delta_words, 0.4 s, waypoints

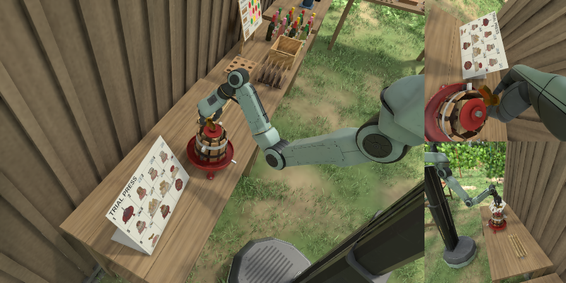R 57 836 850, 3 95 30, -90 16 -40, 16, tips 20 32 148, 20 80 150, 9 54 76, -13 52 67. Base. Camera 1158, 6 75 65, 100 -8 0

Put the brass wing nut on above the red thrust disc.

R right 15 down 2 away 18 cw 13 close 15t501517496i502482495m500500500r500499500
